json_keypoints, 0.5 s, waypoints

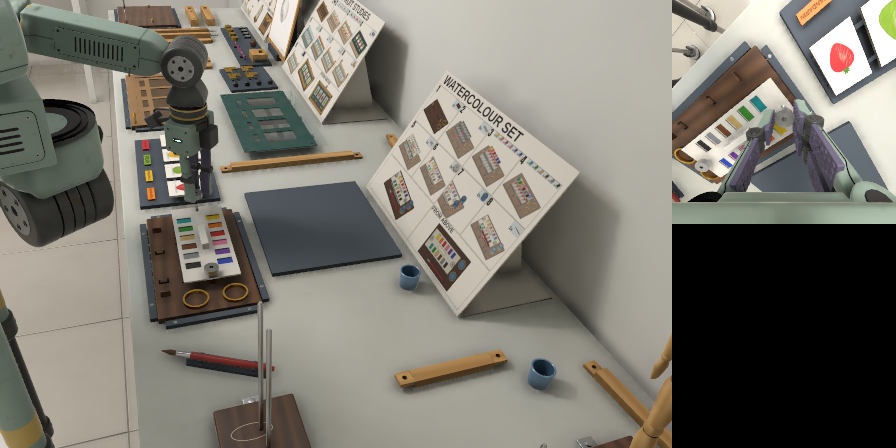R 478 166 81, 0 0 -100, 79 61 0, 23. Base. Camera 153 -719 667, 49 65 -58, 83 -56 7
{"arm": {"points": [478.0, 165.1, 200.7, 460.5, 152.3, 80.7, 494.9, 178.7, 80.7]}, "base": [0.0, 0.0, 0.000]}

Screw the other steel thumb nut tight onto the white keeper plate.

{"arm": {"points": [476.3, 166.2, 186.7, 461.9, 155.8, 66.7, 490.2, 177.4, 66.7]}, "base": [-0.4, 0.2, 0.000]}
